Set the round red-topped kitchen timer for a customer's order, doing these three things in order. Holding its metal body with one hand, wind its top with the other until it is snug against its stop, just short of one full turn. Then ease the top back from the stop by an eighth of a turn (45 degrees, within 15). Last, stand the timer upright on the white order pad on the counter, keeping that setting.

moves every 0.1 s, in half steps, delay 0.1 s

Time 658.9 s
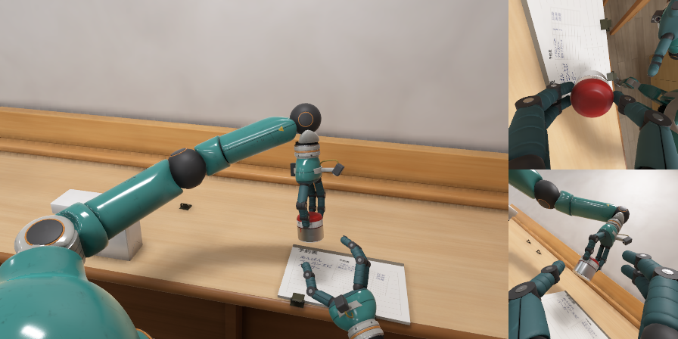C526 R536632412469461587577437499084t500449646i512550646m488550646e508690315 L533630448509597476455482413053t500535645i512466646m488463647e459603457

L506574492531502511500
L505570495520500506500
L503568497509500504500
L501554498
L500536498
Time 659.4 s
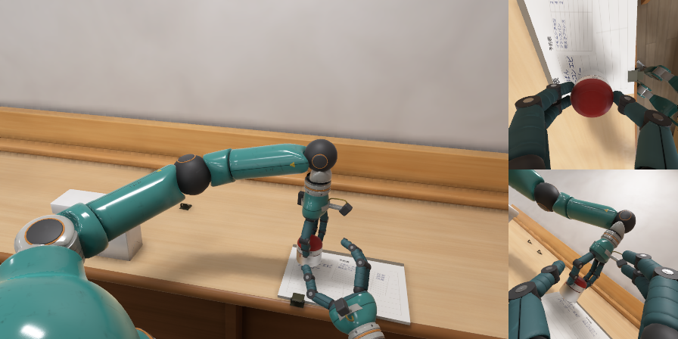C526 R536632411469461587577437500084t500449646i512550646m488550646e508690314 L534648447500600500454500411053t500535645i512466646m488463647e462606454

L500524500
L500516500
L500514500
L500512500
L500508500
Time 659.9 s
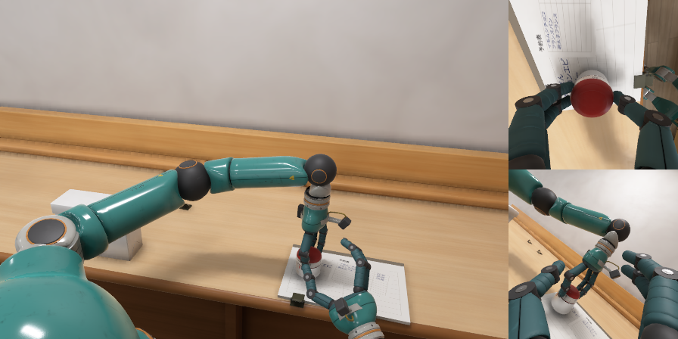C526 R536632411469461587577437500084t500449646i512550646m488550646e508690314 L534656446500600500454500411053t500535645i512466646m488463647e461610455

hold
hold
L500508500
L500512500
hold
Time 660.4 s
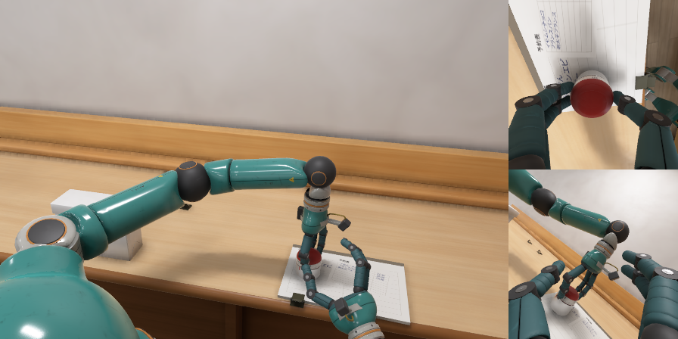C526 R536632411469461587577437500084t500449646i512550646m488550646e508690314 L534657447500600500454500411053t500535645i512466646m488463647e461611456

hold
Lt500488498i500510499m500510499
Lt500501500i500501500m500501500
Lt500502500i500499500m500499500
Lt500503500i500498500m500498500
Lt500503500i500497500m500497500
Lt500507500i500493500m500493500
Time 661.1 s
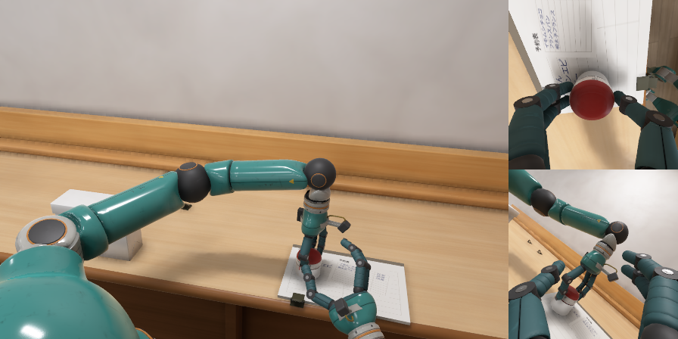C526 R536632411469461587577437500084t500449646i512550646m488550646e508690314 L534658447500600500454500411058t500537645i512463647m488461647e461612456

Lm500494500
L500500500i500496500m500498500
hold
hold
L500494500t500508500i500491500m500493500
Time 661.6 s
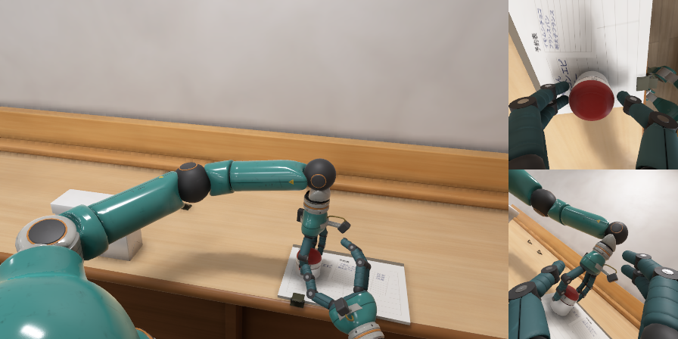C526 R536632411469461587577437500084t500449646i512550646m488550646e508690314 L534658446500600500454500411070t500544645i512457647m488456647e461612456

L498482500t500515501i500484500m500486500
L495462497501500498500i500486500m500486500
L489442496503500493500t500509500
L480434494506500482500
L471436490509500469500
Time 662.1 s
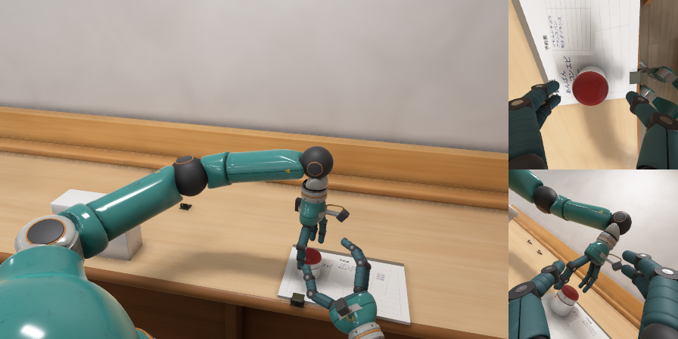C526 R536632411469461587577437500084t500449646i512550646m488550646e508690314 L533648446504600502454503411098t500558646i512443647m488443647e460608457

L462444488512500462500
L458452487513500460500
L460458485512500462500
L462466486510500465500
L466476487509500469500
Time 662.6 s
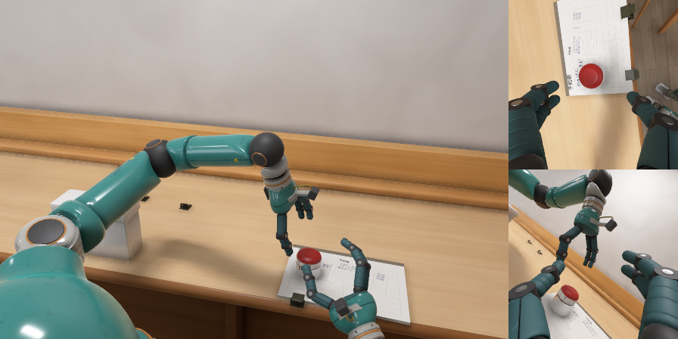C526 R536632411469461587577437500084t500449646i512550646m488550646e508690314 L523634443538591514461530413099t500559645i512443647m488442647e441603470

L473482490509502475500
L480486492506502482500
L487490495504500489500
L491494496
hold
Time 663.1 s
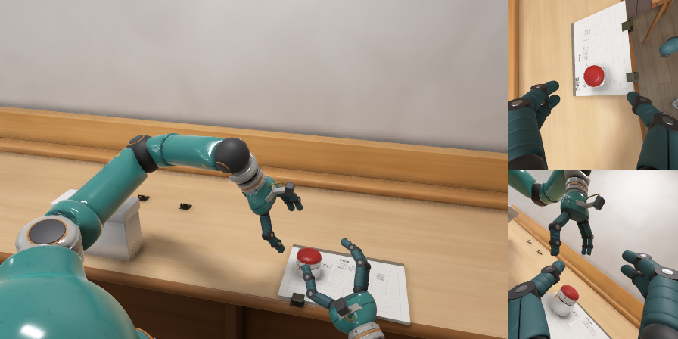C526 R536632411469461587577437500084t500449646i512550646m488550646e508690314 L518629441554582519467542415099t500559645i512443647m488442647e430602474

hold
hold
hold
hold
hold
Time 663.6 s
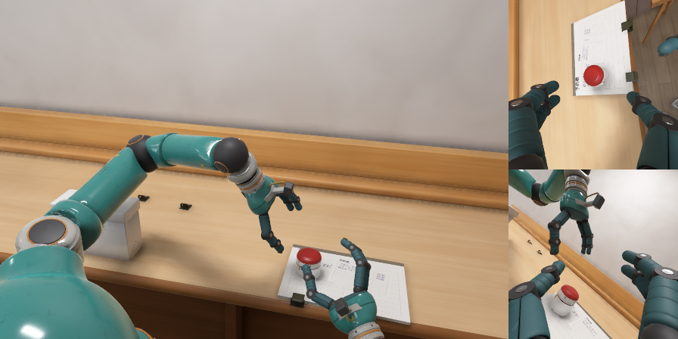C526 R536632411469461587577437500084t500449646i512550646m488550646e508690314 L517629440554582519467542415099t500559645i512443647m488442647e430602475

hold
hold
hold
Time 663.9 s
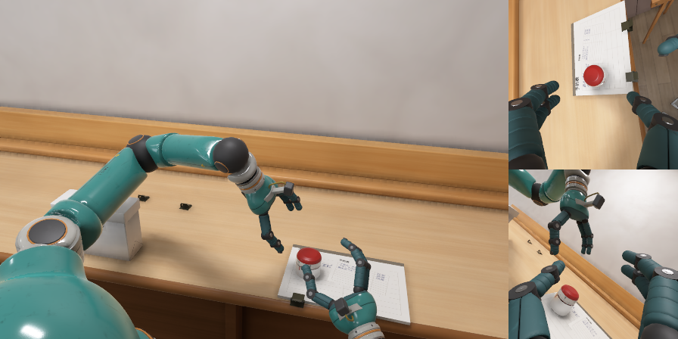C526 R536632411469461587577437500084t500449646i512550646m488550646e508690314 L517629440554582519467542415099t500559645i512443647m488442647e430602475

hold
hold
hold
hold
hold
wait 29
done
